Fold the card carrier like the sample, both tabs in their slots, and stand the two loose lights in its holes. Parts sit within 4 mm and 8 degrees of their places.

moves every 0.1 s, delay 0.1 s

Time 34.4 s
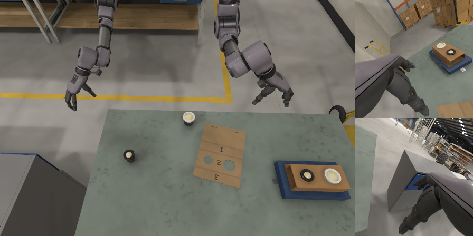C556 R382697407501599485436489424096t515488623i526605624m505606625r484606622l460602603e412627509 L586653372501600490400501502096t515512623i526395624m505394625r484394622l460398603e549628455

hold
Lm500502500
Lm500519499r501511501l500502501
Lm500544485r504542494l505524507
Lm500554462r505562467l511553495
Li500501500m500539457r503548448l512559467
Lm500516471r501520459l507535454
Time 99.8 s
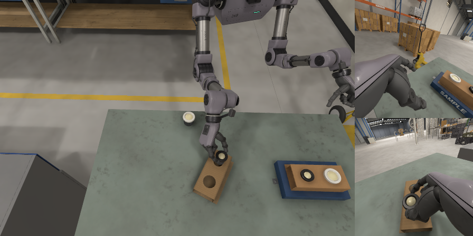C556 R540691334550574456428508431027t515518624i523575625m505545563r488543555l472540551e530688448 L672675381463567435413500549054t515501624i525407626m505456574r489460566l473463559e635691482

R500514500
R500518500
R500521500
R500520500
R500516500
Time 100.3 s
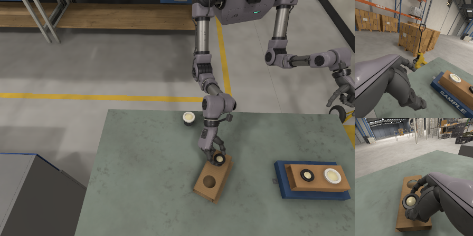C556 R540699334551574456428507431027t515518624i523575625m505545563r488543555l472540551e530689450 L672675381463567435413500549054t515501624i525407626m505456574r489460566l473463559e635691482

R500510500
R500505500
R500503500
hold
hold
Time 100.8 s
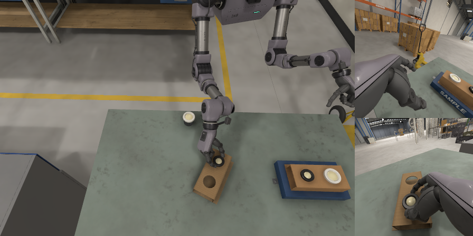C556 R540703334551574455428508431028t516517625i523575625m505545563r488543555l472540551e530690452 L672675381463567435413500549054t515501624i525407626m505456574r489460566l473463559e635691482

R501501500t500506499i499495499
R501500500t499500500i500499500
R500499500t500499500i500501500
R500498500
R500496500t500499500
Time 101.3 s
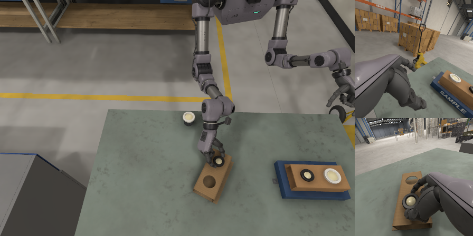C556 R540703334551574456428508431029t516516625i523577626m505545563r488543555l472540551e530690451 L672675381463567435413500549054t515501624i525407626m505456574r489460566l473463559e635691482

R500492500t500499500i500501500
R500486500t500494500i500505500m500500501
R500479500t500492500i501508500m500499505r500498505l500499504
R500474500t500490500i501510500m500498507r500499505l501498505
R499473501t500490500i501510500m500499507r500499505l501498506
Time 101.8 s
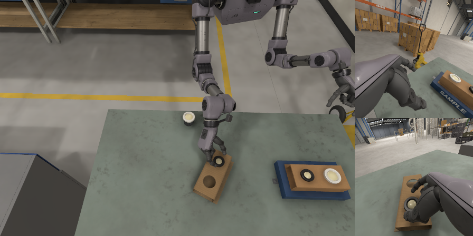C556 R540696334551574455428507431039t515509625i524583626m505544566r488542558l473539553e530688449 L672675381463567435413500549054t515501624i525407626m505456574r489460566l473463559e635691482

R496477509500504500500t500489500i501511500m500500506r500499505l500499504
R492483520500508500500t500489500i501511500r500499505l500500503
R487490532500512500500t500491500i501509500r500499504
R484495540501515500500m500500501
R482498544501517500500i500501500
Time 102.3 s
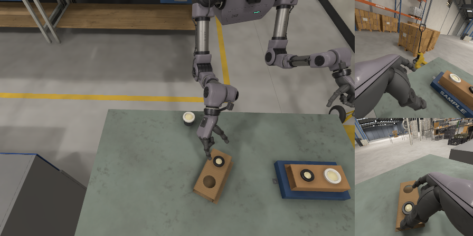C556 R536686341545574450421507439063t515494625i525600626m505544573r489541565l473538559e530691452 L672675381463567435413500549054t515501624i525407626m505456574r489460566l473463559e635691482

R481500546500518500500
R481501546500518500500
R481501547501519500500
R482501545501519500500
R482501544501518500500
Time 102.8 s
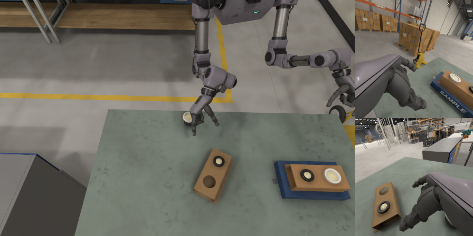C556 R524686368525574437405508471065t515492624i525601626m505544574r489540566l473538559e532700470 L672675381463567435413500549054t515501624i525407626m505456574r489460566l473463559e635691482

R482502545501518500500
R482504543500517500500
R484510539500516500500
R486515534501514500500
R489517527501512501500
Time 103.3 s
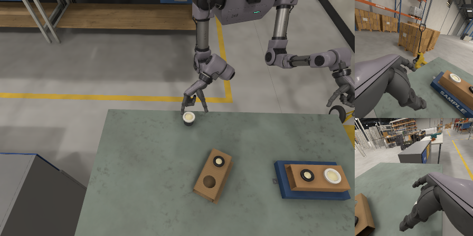C556 R515687388507574433400508498065t515492624i525601626m505544574r489540566l473538559e534704482 L672675381463567435413500549054t515501624i525407626m505456574r489460566l473463559e635691482

R492516519501508501500
R496510510500504500500
R498504504
hold
hold
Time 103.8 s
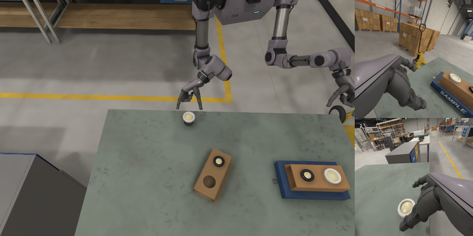C556 R511693397498574433401508511065t515492624i525601626m505544574r489540566l473538559e533705491 L672675381463567435413500549054t515501624i525407626m505456574r489460566l473463559e635691482

R500507496t500502500i500498500
R499514492t500505500i500495500
R499519489t500505500i500495500
R500519490t500505500i500495500
R500517493t500505500i500495500
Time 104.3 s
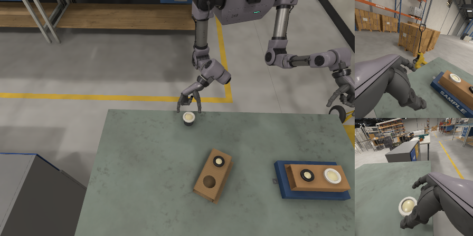C556 R511699393498574433401508511057t515497624i525595626m505544574r489540566l473538559e531705492 L672675381463567435413500549054t515501624i525407626m505456574r489460566l473463559e635691482

R500513496
R500506498t500517500i499484500m500500498r500500498l500500499
R500502499t500502500i500498500m500500501r500499500l500500501
Rt499497500i500504500m500500501r500500501l500500501
Rt500492500r500500501
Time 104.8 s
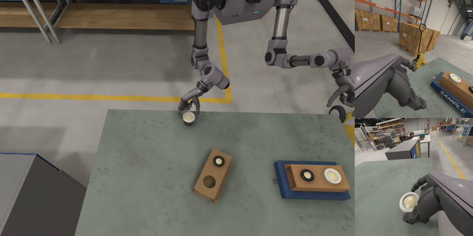C556 R511704392498574433401508511039t515509625i524583626m505544573r489540565l473538559e530705492 L672675381463567435413500549054t515501624i525407626m505456574r489460566l473463559e635691482

Rt500500499i500498500
Rt500506500i499492500
Rt500510500i499490500
Rt500503500i500498500l500500499
Rt500508499i499494499m500500497r500500498l500500498
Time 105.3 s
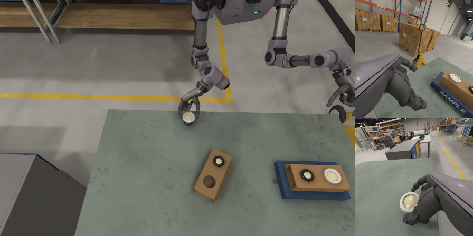C556 R511704392498574433401508511039t515509625i524583626m505544574r489540566l473538560e530705492 L672675381463567435413500549054t515501624i525407626m505456574r489460566l473463559e635691482

Rt500511499i499491499r500500497l500500497
R500499500m500500497r500500497
R500496500t501512499i499489499m500500497r500500497l500500498
R500491500i499488498m500500497r500500497l500500498
R500481500t503512499m500500497r500500497l500500498
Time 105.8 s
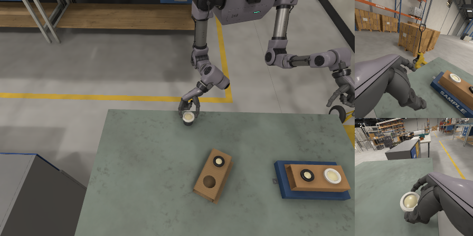C556 R511703392498574433401508511035t514513624i524581626m505544570r489540562l473538556e531705491 L672675381463567435413500549054t515501624i525407626m505456574r489460566l473463559e635691482

R500472499m500500497r500500497l500500498
R500467499
R500466498m500500497r500501497l500501498
R502476487500497500500
R505487473500493500500
